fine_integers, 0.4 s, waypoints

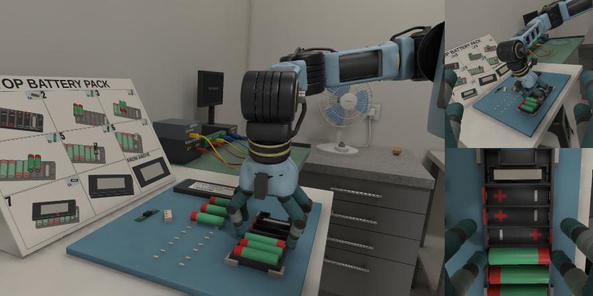R 417 25 43, -8 -24 -97, -95 32 0, 78, tips 19 -47 131, 19 47 131, -19 41 132, -19 -40 131. L 312 329 289, 35 -94 -7, -91 -32 -26, 112, tips 19 66 131, 19 -66 131, -19 -66 131, -19 66 131. Base. Camera 474 488 276, 5 -97 -22, -100 -6 4
41659,2464,4306,16994,-23772,2225,7762,1858,-4705,13091,1857,4677,13084,-1857,4066,13176,-1857,-4024,13147,31187,32906,28879,14224,-13034,16005,11170,1858,6612,13103,1857,-6616,13100,-1857,-6616,13100,-1857,6615,13100,0,0,0

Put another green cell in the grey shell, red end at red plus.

44459,267,7355,16988,-23763,2230,8308,1858,-5005,13091,1857,4975,13084,-1857,4960,13082,-1857,-4961,13141,31176,32909,28892,14223,-13051,16011,11170,1858,6612,13103,1857,-6616,13100,-1857,-6616,13100,-1857,6616,13100,1,0,0
